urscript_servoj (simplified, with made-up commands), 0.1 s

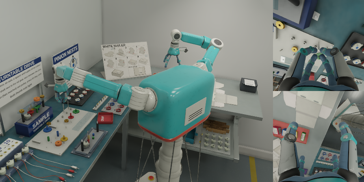R joints 72 97 -43 123 115 -101 -41, 341 -375 243, 1 1 -100, 0 100 1, 126, tips 0 -73 123, 72 0 123, 0 72 123, -72 0 123. L joints 96 50 -106 49 -62 77 18, 616 376 91, 0 0 -100, 99 11 0, 14, tips 0 14 123, 13 0 123, 0 -13 123, -13 0 123. Torso joints 363. Base. Camera -705 1066 925, 62 -64 -46, -70 -71 5
right: servoj([1.2589, 1.6986, -0.7437, 2.1422, 1.9998, -1.7582, -0.7229])
right: rq_move(0)
right: set_thumb([0.000, -0.073, 0.123])
right: set_index([0.072, 0.000, 0.123])
right: set_middle([0.000, 0.072, 0.123])
right: set_ring([-0.072, 0.000, 0.123])
left: servoj([1.6772, 0.8782, -1.8534, 0.8562, -1.0780, 1.3352, 0.3199])
left: rq_move(227)
left: set_thumb([0.000, 0.014, 0.123])
left: set_index([0.013, 0.000, 0.123])
left: set_middle([0.000, -0.013, 0.123])
left: set_ring([-0.013, 0.000, 0.123])
set_torso([0.363])
set_base([0.000, 0.000, 0.0000])

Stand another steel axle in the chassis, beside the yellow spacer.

left: servoj([1.6502, 0.8679, -1.8532, 0.8557, -1.0838, 1.3071, 0.3226])
left: rq_move(230)
left: set_thumb([0.000, 0.012, 0.123])
left: set_index([0.012, 0.000, 0.123])
left: set_middle([0.000, -0.011, 0.123])
left: set_ring([-0.011, 0.000, 0.123])
set_base([0.000, 0.000, -0.0002])
